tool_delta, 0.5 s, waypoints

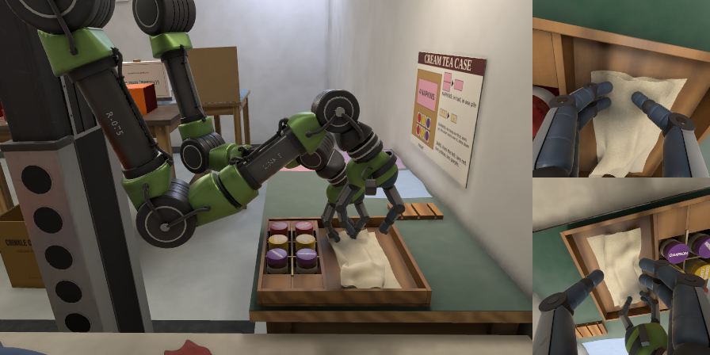R 179 347 631, -1 100 4, -98 -2 18, 46, tips 0 -32 146, 12 31 147, -12 31 147. L 174 463 804, 1 100 -1, 100 -1 2, 25, tips 0 22 146, 12 -19 146, -12 -20 146. Base. Camera 487, -2 35 93, 100 5 0

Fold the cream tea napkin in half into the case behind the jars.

R498498497502505500501t500500500i500500500m500500500 L515501503500500508503t500501500i500497501m500500500
